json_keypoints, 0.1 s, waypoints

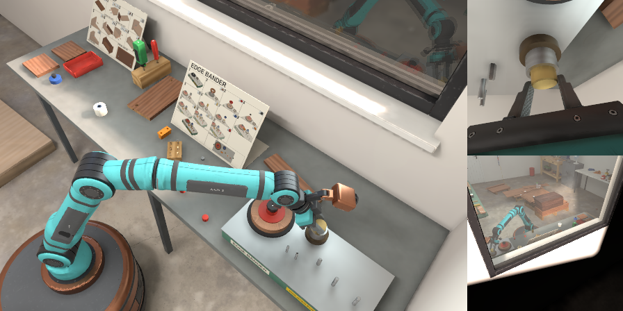R 612 -818 136, 31 -53 -79, 87 50 1, 42. Base. Camera -23 -933 1175, 51 38 -77, 62 -79 2
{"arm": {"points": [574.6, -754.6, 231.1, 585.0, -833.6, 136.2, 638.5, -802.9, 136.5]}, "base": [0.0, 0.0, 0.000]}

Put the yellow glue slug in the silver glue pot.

{"arm": {"points": [574.2, -754.7, 221.4, 589.7, -831.4, 126.9, 634.3, -805.3, 127.1]}, "base": [-0.3, -0.4, 0.000]}
